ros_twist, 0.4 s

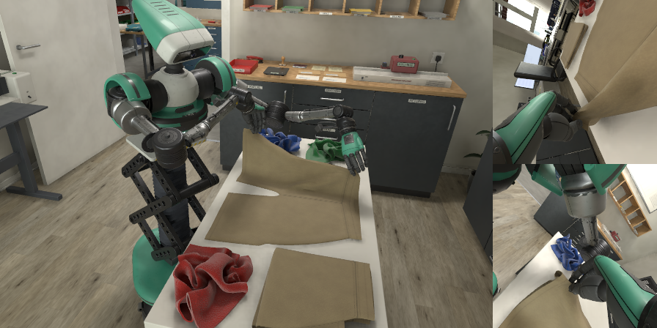R 286 198 966, 10 20 -97, -48 87 13, 0, tips 15 47 124, 21 61 127, 4 46 125, -12 47 122, -28 49 109. L 680 325 888, 39 20 -90, -48 88 -1, 0, tips 19 -46 123, 21 -62 125, 3 -47 125, -13 -51 121, -28 -52 109. Base. Camera 1165 -801 1520, -59 65 -47, 73 68 2

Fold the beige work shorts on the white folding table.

right_twist: {linear: {x: 0.072, y: -0.130, z: 0.059}, angular: {x: 0.12, y: 0.06, z: 0.00}}
right_gripper: {position: 0.000}
right_thumb: {thumb_x: -0.001, thumb_y: -0.006, thumb_z: 0.004}
right_index: {index_x: 0.001, index_y: 0.002, index_z: 0.002}
right_middle: {middle_x: -0.001, middle_y: 0.000, middle_z: 0.002}
right_ring: {ring_x: 0.000, ring_y: 0.000, ring_z: 0.000}
right_little: {little_x: 0.000, little_y: 0.000, little_z: 0.000}
left_twist: {linear: {x: 0.036, y: -0.067, z: 0.033}, angular: {x: 0.07, y: 0.00, z: 0.00}}
left_gripper: {position: 0.000}
left_thumb: {thumb_x: 0.000, thumb_y: 0.000, thumb_z: 0.000}
left_index: {index_x: 0.000, index_y: 0.000, index_z: 0.000}
left_middle: {middle_x: 0.000, middle_y: 0.000, middle_z: 0.000}
left_ring: {ring_x: 0.000, ring_y: 0.000, ring_z: 0.000}
left_little: {little_x: 0.000, little_y: 0.000, little_z: 0.000}
cmd_vel: {linear: {x: 0.000, y: 0.000}, angular: {z: 0.000}}
